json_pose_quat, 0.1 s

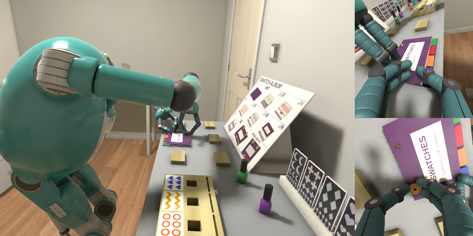R 474 62 30, 0 -2 -100, -89 46 -1, 13, tips 0 -15 145, 12 12 146, -12 17 147. L 398 100 28, 27 -86 -43, -93 -11 -36, 7, tips 0 12 145, 12 -12 146, -12 -12 147. Base. Camera 294 -836 388, 13 94 -31, 99 -13 3
{"right": {"position": [0.474, 0.062, 0.030], "rotation": [0.005, 0.518, -0.856, 0.009], "gripper": 0.013, "thumb": [0.000, -0.015, 0.145], "index": [0.012, 0.012, 0.146], "middle": [-0.012, 0.017, 0.147]}, "left": {"position": [0.398, 0.100, 0.028], "rotation": [0.221, 0.563, -0.631, 0.486], "gripper": 0.007, "thumb": [0.000, 0.012, 0.145], "index": [0.012, -0.012, 0.146], "middle": [-0.012, -0.012, 0.147]}, "base": [0.000, 0.000, 0.000]}

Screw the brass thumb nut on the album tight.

{"right": {"position": [0.477, 0.066, 0.030], "rotation": [0.005, 0.499, -0.866, 0.006], "gripper": 0.000, "thumb": [0.000, 0.000, 0.138], "index": [0.012, 0.004, 0.142], "middle": [-0.012, 0.001, 0.140]}, "left": {"position": [0.398, 0.100, 0.019], "rotation": [0.222, 0.567, -0.633, 0.479], "gripper": 0.014, "thumb": [0.000, 0.021, 0.147], "index": [0.012, -0.012, 0.147], "middle": [-0.012, -0.008, 0.146]}}
